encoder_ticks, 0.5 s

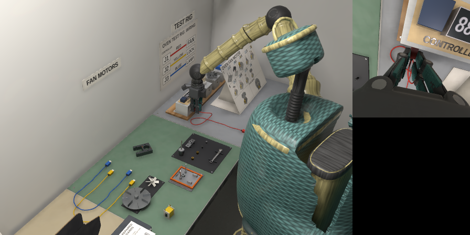R joints 126 34 25 103 119 47 26, 742 -294 66, -1 0 -100, 23 -97 0, 15. Torso joints 697. Base. Camera -415 1018 1276, 57 -57 -59, -70 -71 1
3479,2434,2332,3215,3398,2580,2345,15,697,0,0,2048

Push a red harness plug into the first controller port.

3466,2428,2342,3193,3403,2584,2338,0,697,0,0,2048
